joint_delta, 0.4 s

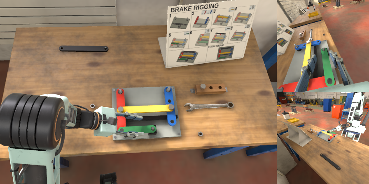R joints 27 30 12 139 -91 61 -15, 296 -316 942, -12 -82 -56, -99 14 1, 54. Torso joints 362. Base. Camera 76 -222 1812, 38 -14 -91, -23 -97 5

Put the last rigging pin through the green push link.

R597454435463312361408490
